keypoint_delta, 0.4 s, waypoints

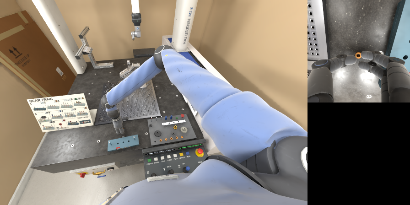R -281 866 443, 0 100 0, 21 0 -98, 7, tips 0 -17 159, 15 15 160, -15 10 159. Base. Camera 872, 0 75 66, 100 0 0

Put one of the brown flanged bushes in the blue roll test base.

R510450450501500496499500504t500503498i500497499m500501501 B500500500
